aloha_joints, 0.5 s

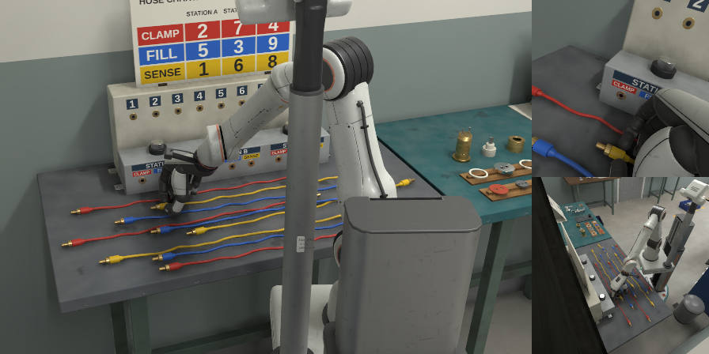R joints -42 12 123 22 4 6, 467 437 -4, -11 32 -94, 94 34 1, 5, tips 25 47 153, 25 85 155, 9 62 103, -14 57 92, -30 56 84. Torso joints 451. Base. Camera -1028 272 926, 87 -5 -49, -5 -100 2
[-0.740, 0.211, 2.152, 0.387, 0.063, 0.097, 0.04, 0.025, 0.047, 0.153, 0.025, 0.085, 0.155, 0.009, 0.062, 0.103, -0.014, 0.057, 0.092, -0.030, 0.056, 0.084, 0.451, 0.000, 0.000, 0.000]

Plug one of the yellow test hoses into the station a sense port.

[-0.737, 0.225, 2.159, 0.637, 0.045, -0.145, 0.09, 0.024, 0.043, 0.157, 0.025, 0.091, 0.158, 0.009, 0.062, 0.105, -0.014, 0.057, 0.093, -0.030, 0.056, 0.084, 0.450, 0.000, 0.000, 0.000]
